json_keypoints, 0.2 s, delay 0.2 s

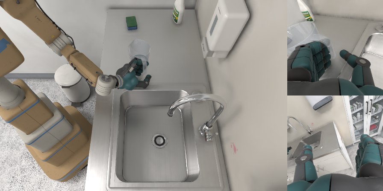R 636 -269 1111, 66 67 -34, 54 -74 -41, 156, tips 0 -96 181, 43 93 184, 14 93 184, -14 93 184, -43 93 184. L 389 574 973, 6 88 -47, 97 -17 -18, 31, tips 0 30 180, 43 -27 183, 14 -27 183, -14 -27 183, -43 -27 183. Camera 819 129 1845, -34 35 -88, 71 70 1
{"right": {"points": [557.3, -349.4, 1152.4, 588.7, -203.9, 1147.0, 684.0, -334.0, 1075.5], "thumb": [0.0, -95.8, 180.6], "index": [42.7, 92.9, 183.7], "middle": [14.2, 92.9, 183.7], "ring": [-14.2, 92.9, 183.7], "little": [-42.7, 92.9, 183.7]}, "left": {"points": [381.5, 467.9, 1029.2, 413.9, 569.4, 968.3, 364.4, 577.8, 977.4], "thumb": [0.0, 29.6, 180.3], "index": [42.7, -27.3, 183.4], "middle": [14.2, -27.3, 183.4], "ring": [-14.2, -27.3, 183.4], "little": [-42.7, -27.3, 183.4]}}

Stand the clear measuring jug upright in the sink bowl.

{"right": {"points": [556.7, -348.8, 1152.7, 588.1, -203.4, 1147.4, 683.5, -333.5, 1076.1]}, "left": {"points": [377.3, 471.2, 1028.7, 403.1, 573.5, 968.7, 367.5, 579.8, 975.2], "thumb": [0.0, 22.3, 180.3], "index": [42.7, -19.1, 183.4], "middle": [14.2, -19.1, 183.4], "ring": [-14.2, -19.1, 183.4], "little": [-42.7, -19.1, 183.4]}}
